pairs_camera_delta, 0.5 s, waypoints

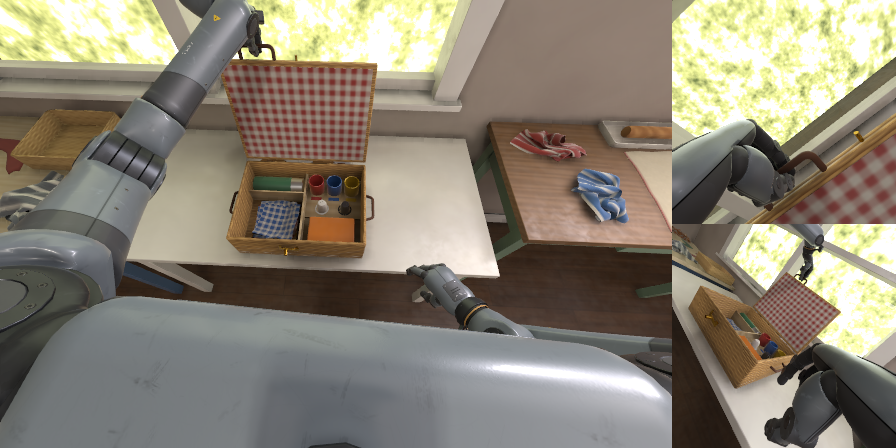R 210 148 629, -14 16 98, -40 -91 9, 29, tips 17 15 123, 26 77 125, 6 44 75, -13 40 66. L -213 -463 660, 1 26 97, -5 96 -26, 0, tips 17 -41 122, 24 -52 124, 6 -48 123, -13 -40 62. Base. Head 6 63. Camera 1599, 0 -45 -89

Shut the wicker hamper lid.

R: position x=+0 y=+1 z=-1 rotation rx=+0.1 ry=+0.0 rz=+0.0 grip=+1 thumb thumb_x=+0 thumb_y=+0 thumb_z=+0 index index_x=+0 index_y=+0 index_z=+0 middle middle_x=+0 middle_y=+0 middle_z=+0 ring ring_x=+0 ring_y=+0 ring_z=+0 | L: position x=-4 y=+73 z=-49 rotation rx=+6.6 ry=+0.2 rz=-0.2 thumb thumb_x=+2 thumb_y=-14 thumb_z=-6 index index_x=-1 index_y=+7 index_z=-3 middle middle_x=+0 middle_y=+5 middle_z=-3 ring ring_x=+0 ring_y=-1 ring_z=-4 | base forward=+0 left=+0 turn_left=+0.0
